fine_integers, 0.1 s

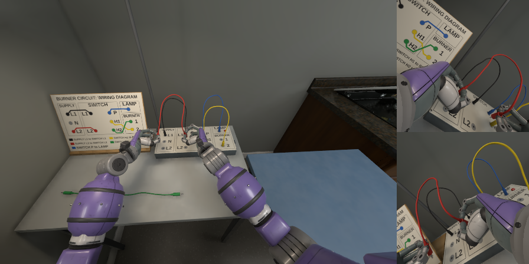R 554 38 134, 46 82 -34, 87 -49 0, 0, tips 18 36 105, 26 55 107, 6 45 63, -10 43 55. L 554 145 136, 47 -82 -34, -87 -50 0, 0, tips 20 -36 106, 18 -56 108, 6 -45 63, -10 -43 56. Base. Head -3 44. Camera 118 -4 570, 72 -4 -69, -5 -100 0
55443,3778,13400,-18824,-11068,-13224,0,1794,3612,10527,2587,5530,10691,625,4476,6298,-1011,4310,5542,55424,14513,13579,18908,-10903,13275,0,2019,-3589,10608,1848,-5604,10776,617,-4477,6295,-988,-4320,5596,0,0,0,-522,7674

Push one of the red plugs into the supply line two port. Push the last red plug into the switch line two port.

56196,4448,10342,-18660,-10828,-13461,0,1952,4765,9968,2135,4365,9902,625,4479,6292,-1009,4314,5535,56306,13759,10428,18704,-10679,13578,0,2185,-4900,9901,2161,-4415,9998,617,-4476,6304,-987,-4327,5598,2,1,0,-505,7661
